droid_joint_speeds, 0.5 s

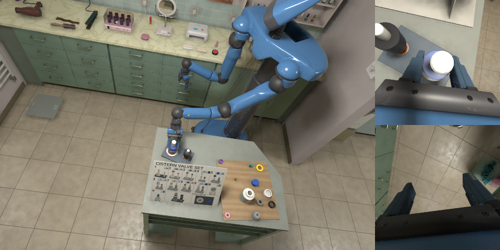R joints 34 -6 118 0 -112 -34, 335 -389 837, 0 0 -100, 0 100 0, 94. L joints -18 45 55 -37 -90 -108, 724 149 948, 32 52 -79, 85 -53 -1, 51. Torso joints 673. Base. Camera 1170 714 2287, -38 -41 -83, -86 49 15

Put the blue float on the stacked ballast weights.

[0.00, 0.00, 0.00, 0.00, 0.00, 0.00, 0.00, 0.00, -0.01, -0.04, -0.01, 0.04, 0.03, 0.30, 0.000, 0.000, 0.000, 0.000]
